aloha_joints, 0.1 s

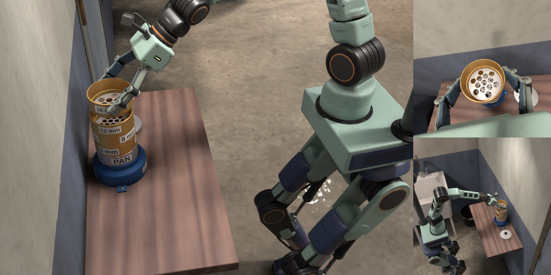R joints 64 22 65 116 -49 11 -151, 632 -46 1097, 73 7 -68, 10 -99 0, 104. Torso joints 349. Camera 628 863 1748, -18 -72 -67, -97 25 0
[1.125, 0.381, 1.132, 2.021, -0.855, 0.192, -2.630, 0.75, 0.349]

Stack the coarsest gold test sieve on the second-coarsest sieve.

[1.106, 0.385, 1.106, 2.014, -0.864, 0.188, -2.621, 0.68, 0.349]
